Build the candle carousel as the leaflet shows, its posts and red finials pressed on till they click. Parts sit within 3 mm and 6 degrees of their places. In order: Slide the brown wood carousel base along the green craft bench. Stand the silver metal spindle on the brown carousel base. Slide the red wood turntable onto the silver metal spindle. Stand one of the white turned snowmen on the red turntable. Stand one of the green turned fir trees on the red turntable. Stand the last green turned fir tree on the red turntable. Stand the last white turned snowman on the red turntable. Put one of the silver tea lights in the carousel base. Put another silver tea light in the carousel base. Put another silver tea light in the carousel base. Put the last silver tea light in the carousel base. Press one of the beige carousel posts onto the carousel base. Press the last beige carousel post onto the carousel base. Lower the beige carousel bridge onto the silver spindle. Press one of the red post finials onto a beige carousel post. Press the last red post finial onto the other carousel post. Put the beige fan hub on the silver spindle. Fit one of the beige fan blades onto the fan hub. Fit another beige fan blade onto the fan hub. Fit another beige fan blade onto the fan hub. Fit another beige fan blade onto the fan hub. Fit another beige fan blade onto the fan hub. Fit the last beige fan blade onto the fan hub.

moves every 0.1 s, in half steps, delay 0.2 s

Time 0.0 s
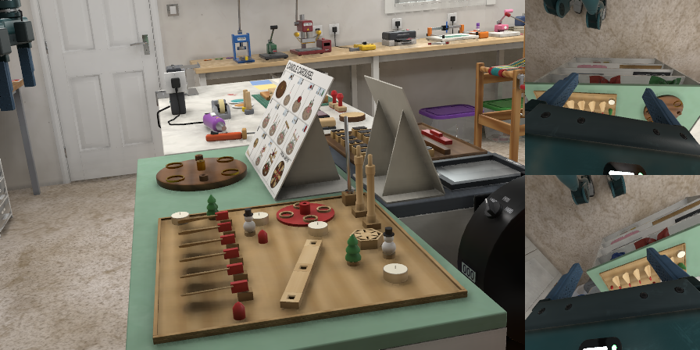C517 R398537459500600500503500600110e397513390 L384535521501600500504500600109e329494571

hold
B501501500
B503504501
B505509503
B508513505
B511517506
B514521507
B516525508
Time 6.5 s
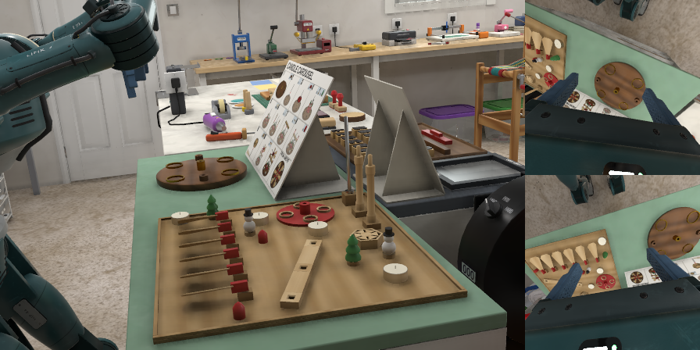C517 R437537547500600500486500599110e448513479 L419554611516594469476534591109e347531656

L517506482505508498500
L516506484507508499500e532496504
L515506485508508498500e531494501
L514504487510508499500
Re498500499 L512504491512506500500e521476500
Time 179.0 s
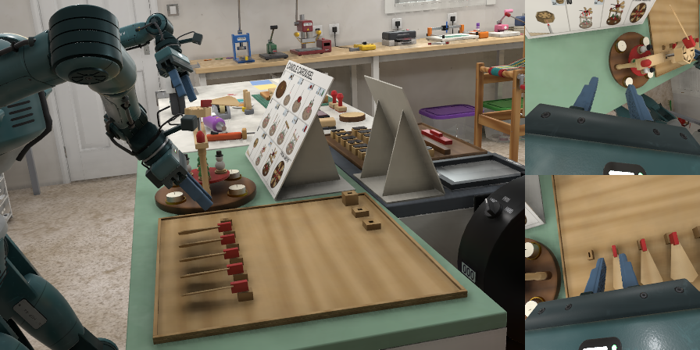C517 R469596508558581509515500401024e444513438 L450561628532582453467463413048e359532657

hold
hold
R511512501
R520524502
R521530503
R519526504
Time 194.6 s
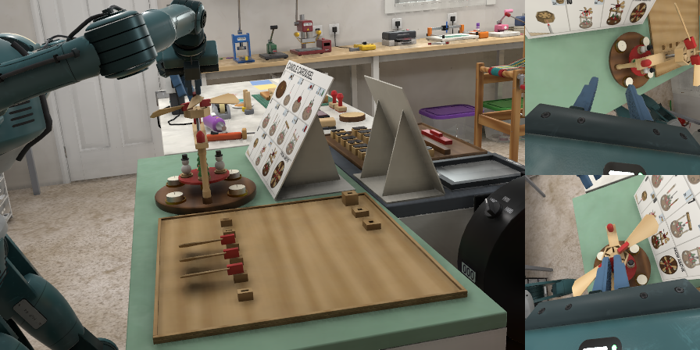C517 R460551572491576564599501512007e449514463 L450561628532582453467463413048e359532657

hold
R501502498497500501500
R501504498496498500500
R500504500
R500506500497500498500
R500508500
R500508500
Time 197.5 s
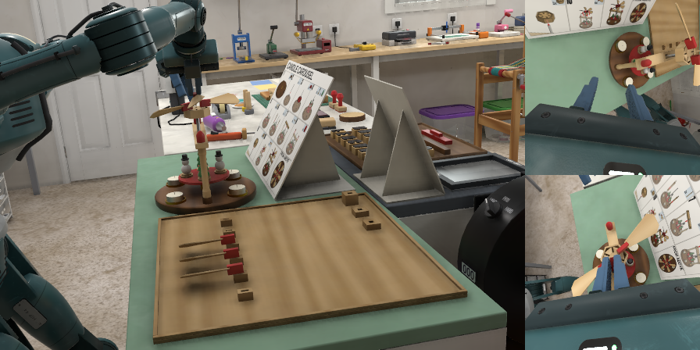C517 R460551572492579561599500513007e449513464 L450561628532582453467463413048e359532657

R501506498497500498500
R501506498
R501508498
R500512500e498494499
R499512502e499496502
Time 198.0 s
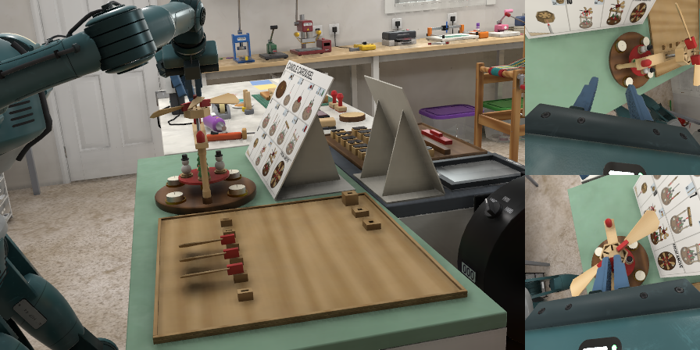C517 R460552571493580559599500513007e449513465 L450561628532582453467463413048e359532657

R499510502e501502503
Re502504501
hold
R500500500
hold
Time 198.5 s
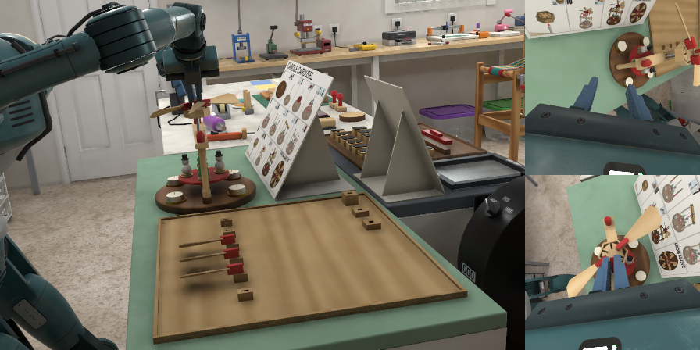C517 R460555571492580559599500513007e449513465 L450561628532582453467463413048e359531657

R500502500
R502508501502500501500
R503514499503500502500
hold
hold
hold
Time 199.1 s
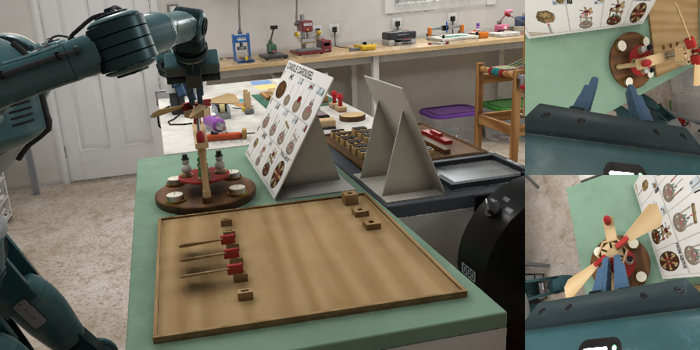C517 R460557571492579561599500513007e449514464 L450561628532582453467463413048e359531657

R499502502500498500514
R499502502500498500504
hold
R500498500
hold
hold
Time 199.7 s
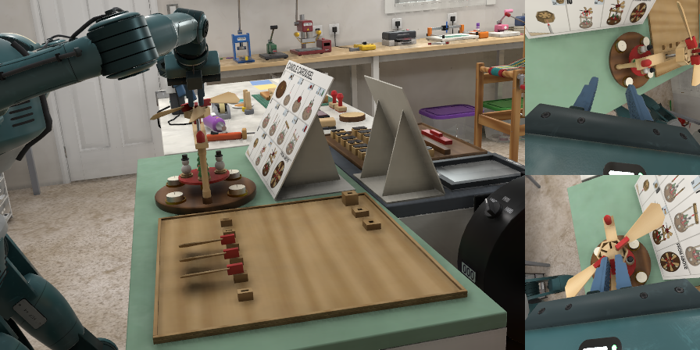C517 R460557571491579560599500514011e449515464 L450561628532582453467463413048e359531657

hold
hold
hold
R501482487
R504466468500500500513
R512460442496490495500
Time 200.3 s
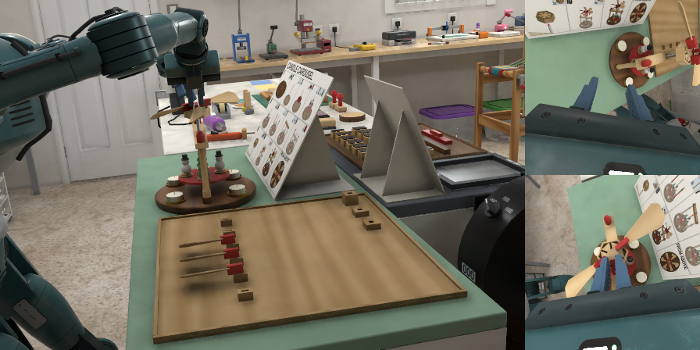C517 R460556571491579560599501514011e449514463 L450561628532582453467463413048e359531657

R518468423491478492500
R522490416488468489500
R523516414486462488500
R523534421486460488500
R522542428486458488500
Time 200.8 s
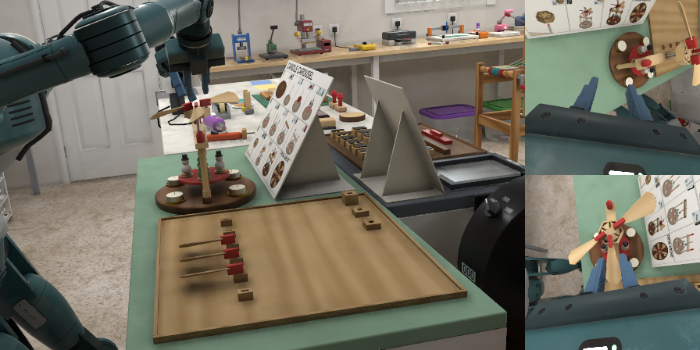C517 R464550553487584553595495531024e448514452 L450561628532582453467463413048e359531657

R520544436487456490500
R518544439489456491500
R519544442489456491500
R519544442490458494500
R518542444490456497500e501514498
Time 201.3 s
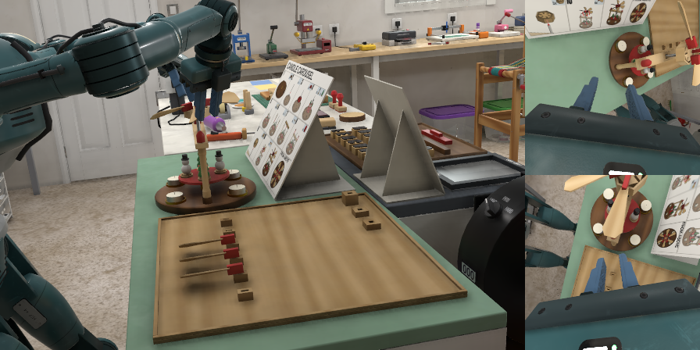C517 R470561535477590536574492566024e448521448 L450561628532582453467463413048e359531657

R518544444490456497500e502512501
R517542445492456498500e502514501
R518542444493454501500
R520542440494454503500
R519546437495456504500
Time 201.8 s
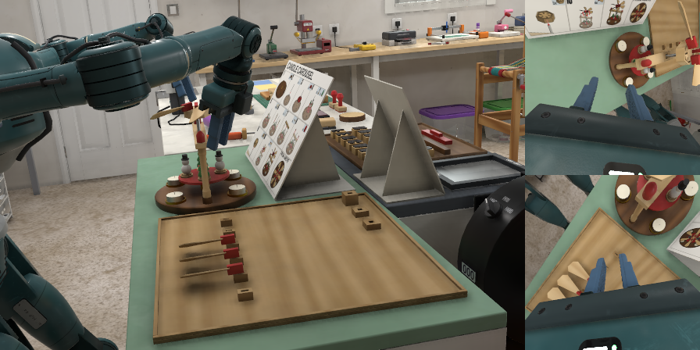C517 R475572520469593518542496591024e449525448 L450561628532582453467463413048e359532657

R520548436497456505500
R521550434496456507500
R518558435498458508500
R512564438498462508500
R503556454499474506500
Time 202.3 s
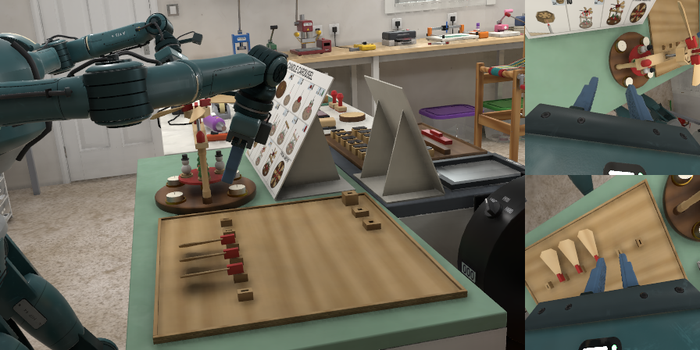C517 R480585502460592500501501600024e449532448 L450561628532582453467463413048e359532657

R496540475499488502500
R496520491
hold
R501500503500500500500
hold
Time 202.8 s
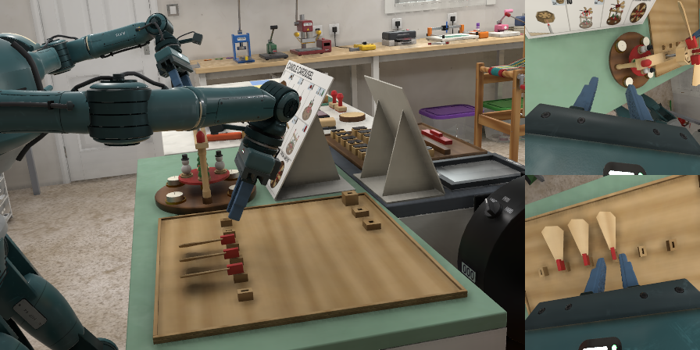C517 R480596494457590493485501599024e449536447 L450561628532582453467463413048e359532657

R500500500
R498502499
R492514498
R487528499
R485532498
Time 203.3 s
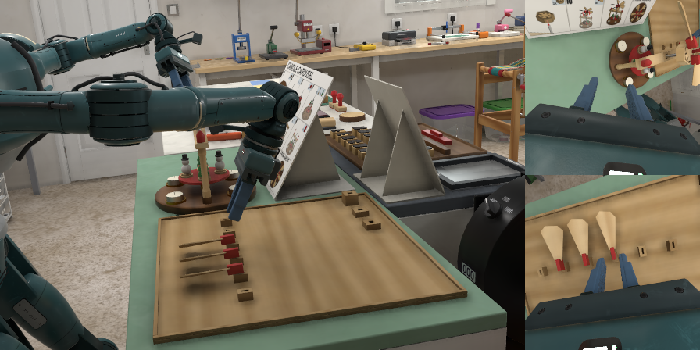C517 R480596494457590493485501599024e449537447 L450561628532582453467463413048e359532657

R486530497
R488526498
R489522499
R494514499
hold
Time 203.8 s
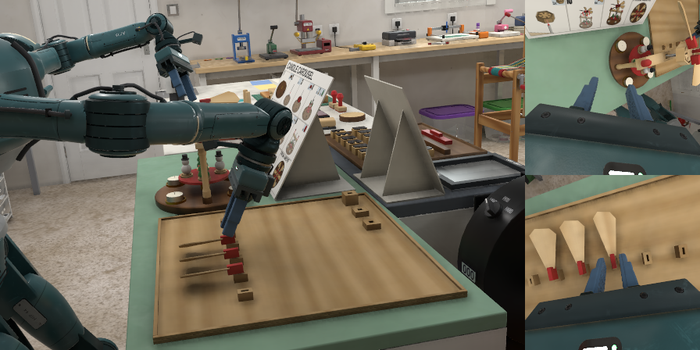C517 R476604493457590493485501599024e448540444 L450561628532582453467463413048e359532657

hold
R500500500500500500476
hold
hold
hold
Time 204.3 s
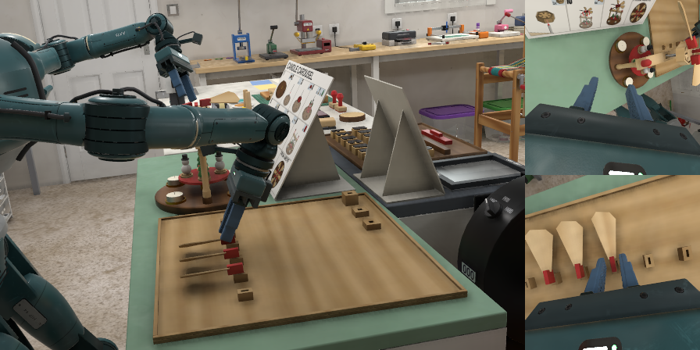C517 R476605493457590493485501599015e448541444 L450561628532582453467463413048e359532657

hold
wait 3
R500498500
R500492500
R500476500
R500456500500502500500e502472497
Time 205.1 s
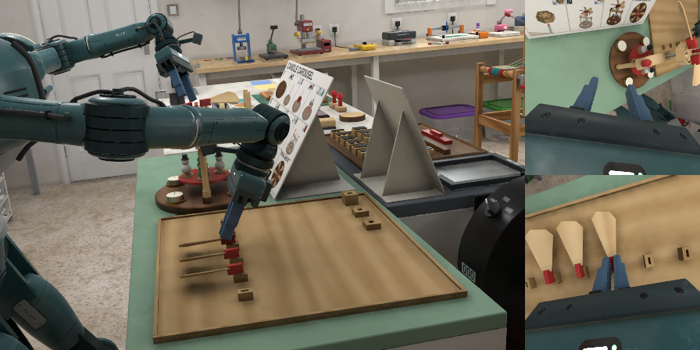C517 R476604493457590493485501599007e448540444 L450561628532582453467463413048e359532657

R501430503500510500500
R499410506499518502500
R495398518501528503500
R493396528501536503500
R491404541501540503500
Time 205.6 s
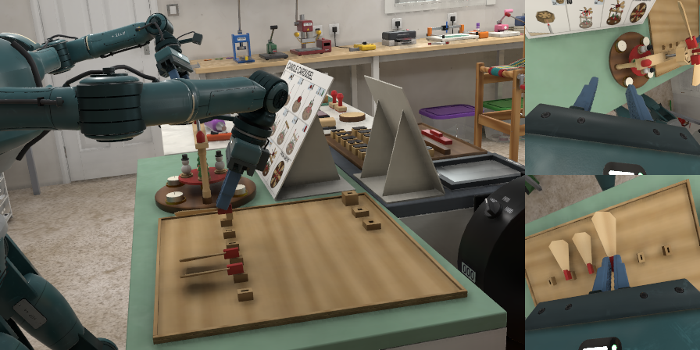C517 R475585495456590498498501600007e447531441 L450561628532582453467463413048e359531657

R488416555500540504500
R484430565502540505500
R485440572503542504500e500468516
R483452575502542501500
R484460578502542501500
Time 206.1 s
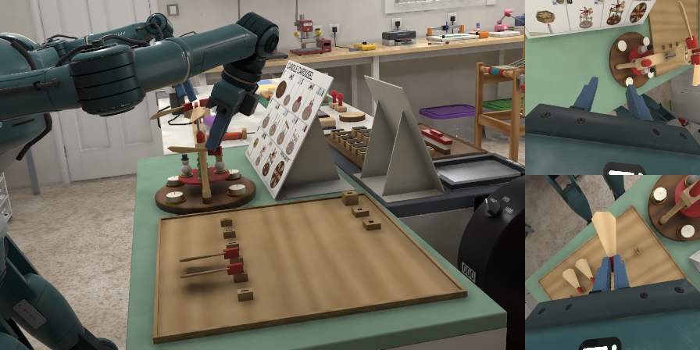C517 R472563510456588516536501593007e447522444 L450562628532582453467463413048e359532657

R484466581503542504500
R484470581503542504500
R483472580503540502500
R484472581503540502500
R484472582502542501500
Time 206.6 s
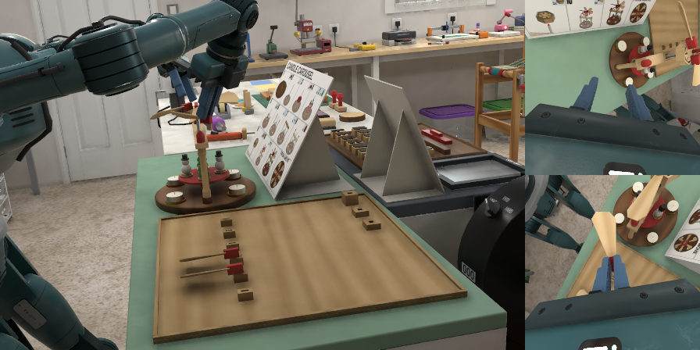C517 R468554532464587533568501573007e448517450 L450561628532582453467463413048e359532657

R484472585502542501500e498468533
R483470587503542502500
R482472589503542502500
R483478596503540499500
R482484602503540499500
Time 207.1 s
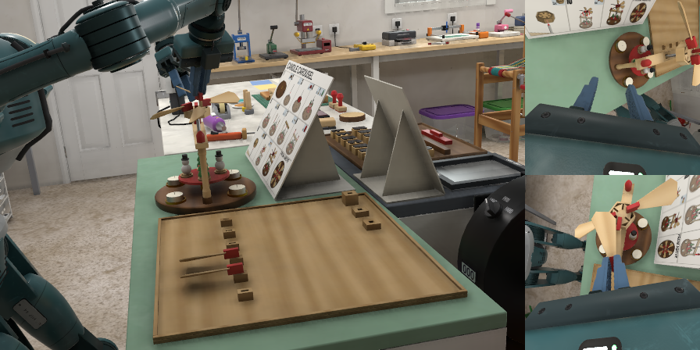C517 R463547555478586545591501541007e448510460 L450561628532582453467463413048e359531657

R482502602503538499500
R485520592503532499500
R491530569503520499500
R496530539
R500520516502502501500
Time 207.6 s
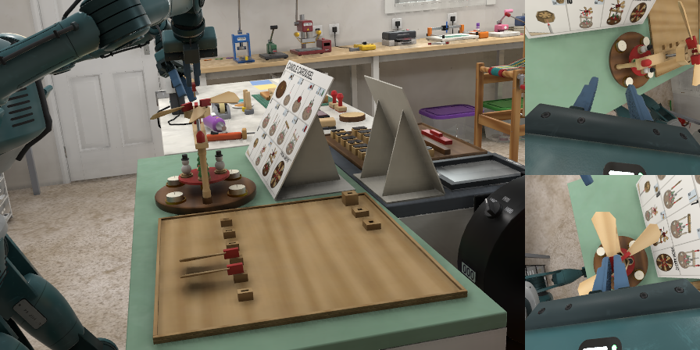C517 R459548580493586551599500513007e445505478 L450561628532582453467463413048e359531657

hold
hold
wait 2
R500504500498500499500e496494503
R501510503e496494507
R501512503498500499500
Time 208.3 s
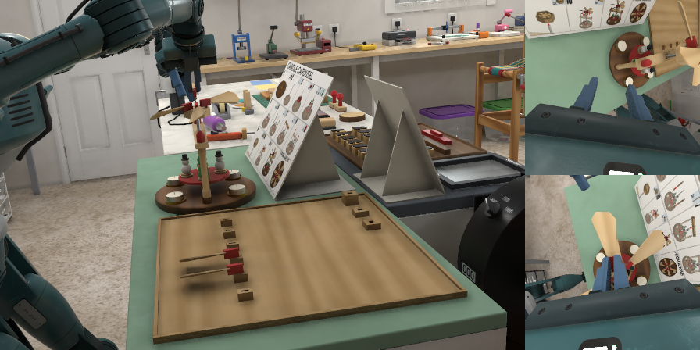C517 R459551582493585552599501512007e445506480 L450561628532582453467463413048e359532657

R499512502
R500514500
R501512498
hold
R500502500
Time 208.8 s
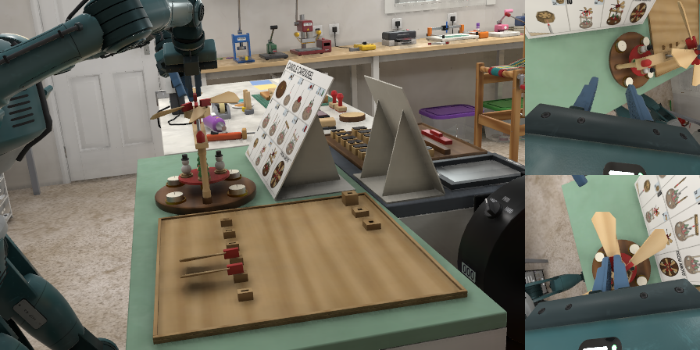C517 R459554582494586551599500512007e445507480 L450561628532582453467463413048e359532657

hold
hold
R500504500497500501500
R499506502496498500500
R499508502494498499500
R499508502494500499500
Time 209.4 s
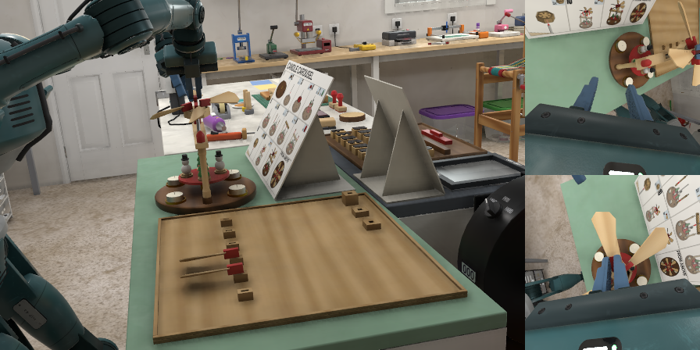C517 R459555582493586550599501512007e445507481 L450561628532582453467463413048e359532657

R501506503494500499500
R501506503496498500500
R499504502
R500500500498500499500
hold
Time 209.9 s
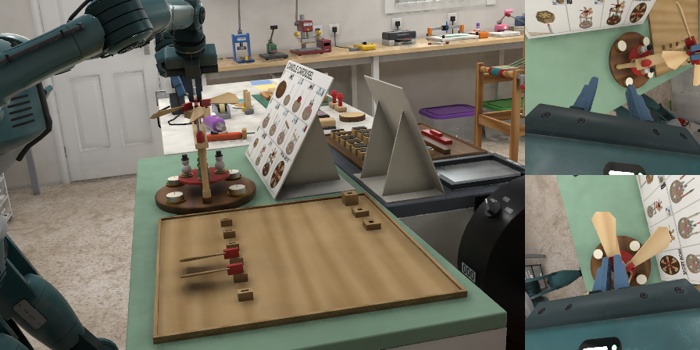C517 R459557583493589545599500514007e445507484 L450561628532582453467463413048e359532657

hold
R502500501500510500500
R506500501502522501500
R509500500500534500500
R510500499500546500500
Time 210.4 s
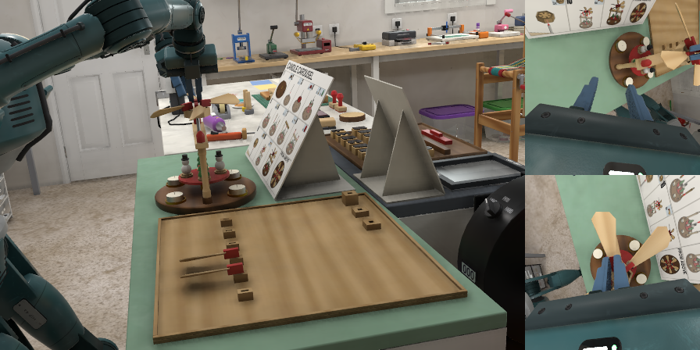C517 R459557583496589545600500508007e444505484 L450561628532582453467463413048e359532657

R513500498500552500500
R514500496500554500500
R514500496500554500500
R512500495500554500500
R511500492500554500500
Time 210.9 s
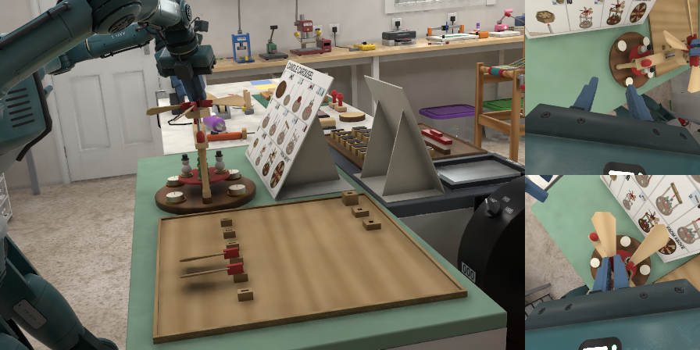C517 R462557582516589542593500464007e439495486 L450561628532582453467463413048e359532657

R509500491500554500500
R509500491500552500500
R507500492500546500500
R506500494500534500500e474482526
R505500496500520500500
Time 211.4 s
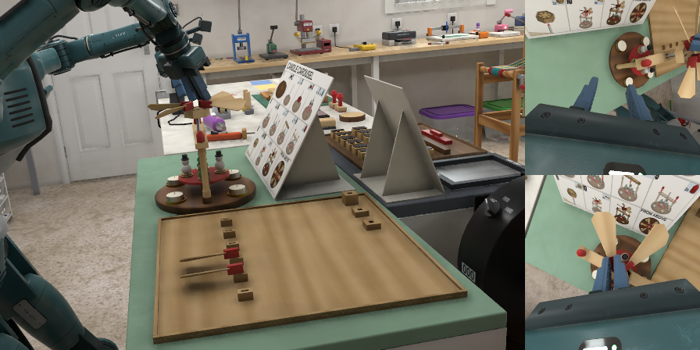C517 R465557580535589530566500424007e430487493 L450561628532582453467463413048e359532657

R500500500500502500500
R498500503500488500500
R498500503500488500500
hold
hold
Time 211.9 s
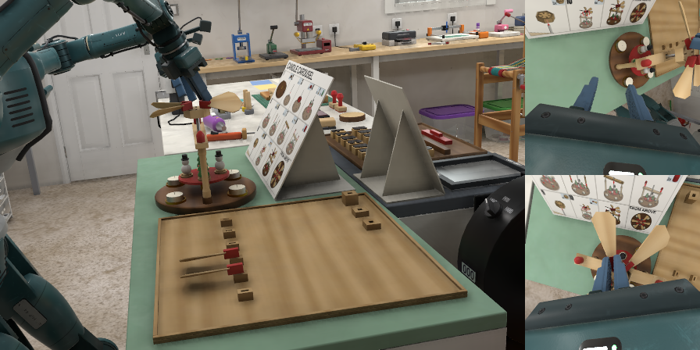C517 R466557580537589527560500420007e429487494 L450561628532582453467463413048e359532657

R500500500500500500514
R501500498500500500504
hold
R500500500
hold
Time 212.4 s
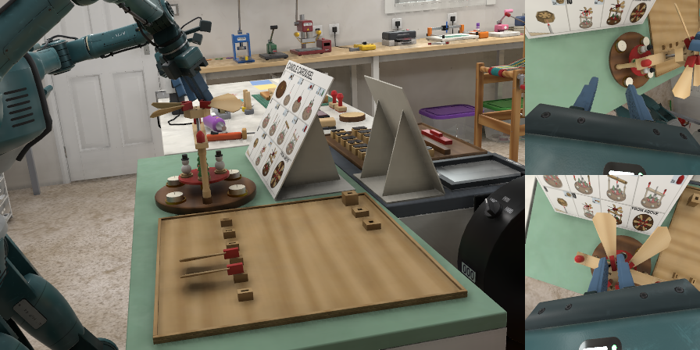C517 R466557579537589528561500421015e429487494 L450561628532582453467463413048e359532657

hold
hold
hold
hold
hold
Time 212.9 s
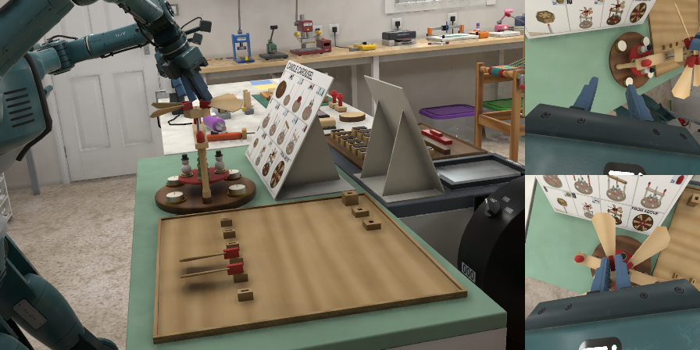C517 R466557580537589528561500421011e429487494 L450561628532582453467463413048e359532657

hold
hold
hold
R492480493
R486462481497498501513
R492466452493486501500
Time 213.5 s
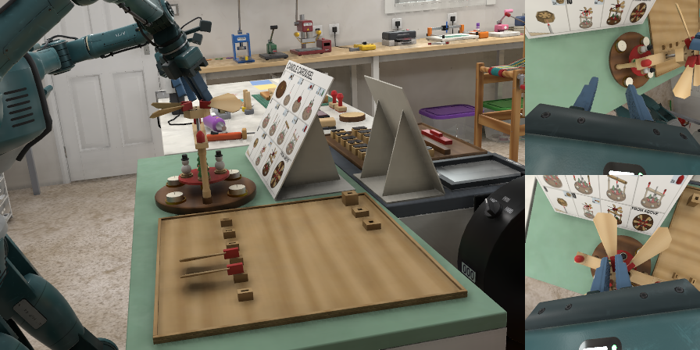C517 R465556579536589527561500421011e429486493 L450561628532582453467463413048e359532657

R506488423486470501500
R519512410480456503500
R521532409475448504500
R520540415475442504500
R518538423476442505500
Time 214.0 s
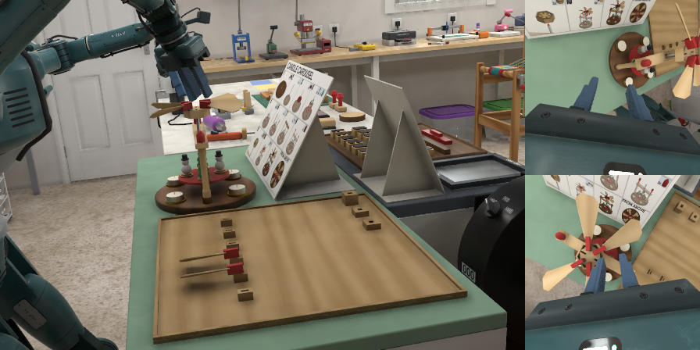C517 R467555560527593524582491443024e435486475 L450561628532582453467463413048e359532657

R516534426478442506500
R517532429480440507500
R516532431483438509500
R515532433486440508500e515534460
R514530434488440509500
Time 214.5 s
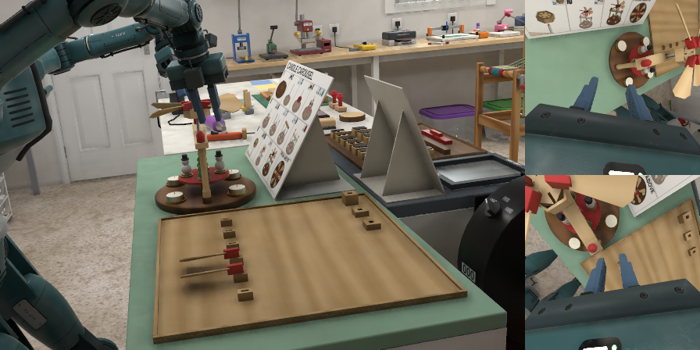C517 R471564540509598516600491497024e442497460 L450561628532582453467463413048e359532657

R514528434490438510500
R516528435491438511500
R516530435493438512500
R514530434497438514500
R514528434499438513500
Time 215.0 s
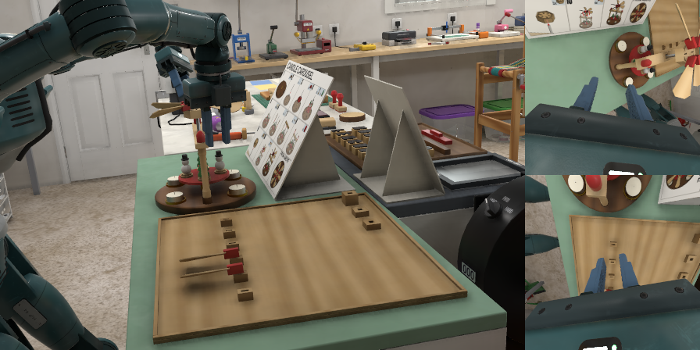C517 R475572522492599508585503552024e445507451 L450561628532582453467463413048e359532657

R515528433501440514500
R516530431503440515500e504530481
R517532429505440516500e503526486
R519532426506440517500
R518534423510440519500
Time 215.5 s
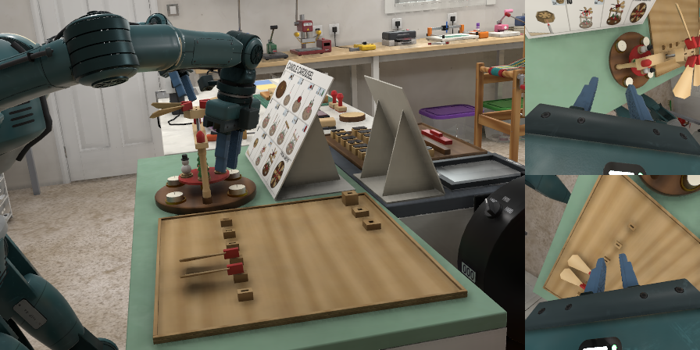C517 R479580504475597501543510590024e446516445 L450561628532582453467463413048e359532657

R518538418512440520500
R516544418512444520500
R512550422513452519500
R502546444508470511500
R494538469503486504500
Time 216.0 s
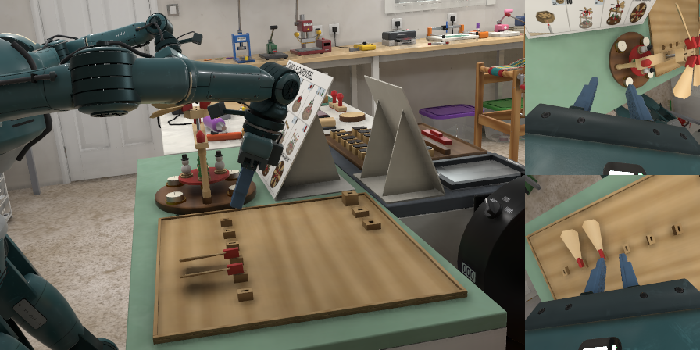C517 R483590483458591494492503600024e447527441 L450561628532582453467463413048e359532657

R494520490
R499506497500498500500
hold
hold
R493516501
R485530498
